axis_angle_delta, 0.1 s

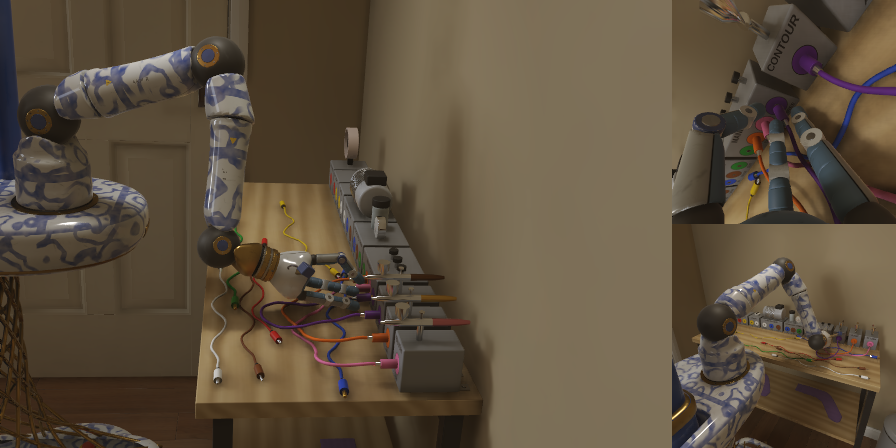R 610 -216 39, 93 3 -37, -37 -1 -93, 26, tips 0 -32 147, 14 10 156, -12 -4 153. Base. Camera 405 -1501 660, 13 93 -35, 99 -11 6

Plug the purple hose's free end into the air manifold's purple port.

position: 0.1 -0.2 -0.5; rotation: -0.30 0.89 -0.34 0.8; gripper: 3.6; thumb: 0.0 0.6 0.0; index: 0.8 0.3 0.0; middle: -0.1 2.1 0.1
base: 0.0 0.0 0.0
